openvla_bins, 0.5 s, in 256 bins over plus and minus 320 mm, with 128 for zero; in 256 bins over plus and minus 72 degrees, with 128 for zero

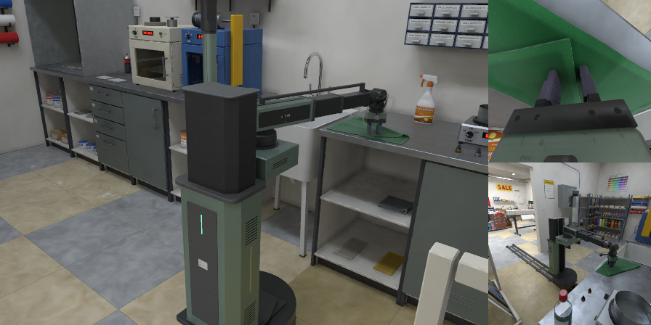R 657 -159 2053, -1 93 37, -100 -3 4, 34. Base. Camera 1485, 1 -93 -36

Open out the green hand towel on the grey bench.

130 128 128 128 128 128 81 128 128 128
